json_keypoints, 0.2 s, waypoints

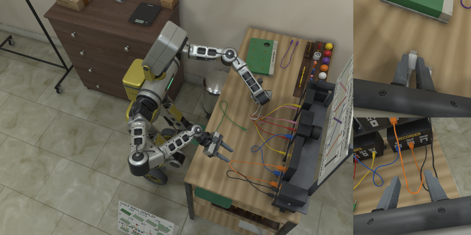R 500 -241 1005, 82 -2 -57, -2 -100 0, 45. L 544 292 852, -14 73 -66, 98 20 1, 15. Base. Camera 582 -847 2292, -26 47 -84, 93 37 -7
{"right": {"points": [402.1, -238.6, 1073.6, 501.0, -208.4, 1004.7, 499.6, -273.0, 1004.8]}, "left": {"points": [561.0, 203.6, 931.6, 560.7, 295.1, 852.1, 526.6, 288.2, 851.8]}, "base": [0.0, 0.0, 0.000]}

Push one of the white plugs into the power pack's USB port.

{"right": {"points": [401.7, -239.0, 1074.1, 500.9, -208.6, 1005.7, 499.6, -273.2, 1005.7]}, "left": {"points": [555.5, 185.0, 959.4, 557.9, 275.3, 879.8, 538.0, 273.6, 879.8]}}
